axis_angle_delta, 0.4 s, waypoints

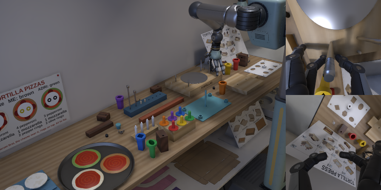R 474 -354 321, 0 0 -100, -64 77 0, 28, tips 0 -24 129, 23 102 129, 0 22 131, -23 103 129. L 452 -10 61, 5 8 -100, 97 -25 2, 3, tips 0 13 144, 23 -78 145, 0 -8 146, -23 -89 140. Base. Camera -747 1620 949, 68 -56 -47, -66 -75 -8

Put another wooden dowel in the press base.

right position: 0.0 0.0 0.0; rotation: -0.93 0.38 0.02 0.1; gripper: 2.9; thumb: 0.0 0.0 0.0; index: 0.0 0.0 0.0; middle: 0.0 0.0 0.0; ring: 0.0 -0.1 0.0
left position: 0.0 0.0 0.0; gripper: 0.6; thumb: 0.0 0.1 0.0; index: 0.0 0.0 0.0; middle: 0.0 -0.1 0.0; ring: 0.0 0.1 0.1
base: 0.0 0.0 0.0
